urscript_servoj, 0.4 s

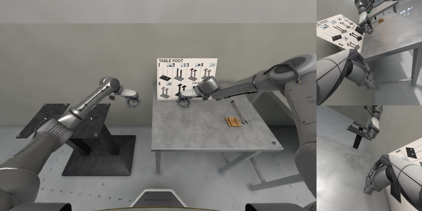R joints 82 48 -125 74 6 31 80, 672 -168 793, -10 9 -99, 35 94 5, 2, tips 18 38 122, 19 65 123, 7 47 73, -11 44 66. L joints 42 36 -35 84 80 -70 -35, 674 163 793, -10 -8 -99, -34 94 -4, 1, tips 18 -38 122, 19 -63 124, 7 -47 74, -11 -44 66. Torso joints 706. Base. Head 0 48. Camera 137 -1 1403, 67 0 -75, 0 -100 0
servoj([1.4271, 0.8325, -2.1902, 1.2861, 0.1115, 0.5336, 1.4001]) # right
rq_move(250) # right
set_thumb([0.018, 0.038, 0.122]) # right
set_index([0.019, 0.065, 0.123]) # right
set_middle([0.007, 0.047, 0.073]) # right
set_ring([-0.011, 0.044, 0.066]) # right
servoj([0.7253, 0.6300, -0.6023, 1.4687, 1.3959, -1.2281, -0.6049]) # left
rq_move(252) # left
set_thumb([0.018, -0.038, 0.122]) # left
set_index([0.019, -0.063, 0.124]) # left
set_middle([0.007, -0.047, 0.074]) # left
set_ring([-0.011, -0.044, 0.066]) # left
set_torso([0.706])
set_base([0.000, 0.000, 0.0000])
set_head([0.0013, 0.8366])

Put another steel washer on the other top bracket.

rq_move(255) # right
set_thumb([0.017, 0.040, 0.122]) # right
set_index([0.019, 0.064, 0.123]) # right
rq_move(255) # left
set_thumb([0.018, -0.040, 0.121]) # left
set_index([0.019, -0.061, 0.123]) # left
set_base([-0.002, 0.130, 0.0044])
set_head([-0.0013, 0.8356])
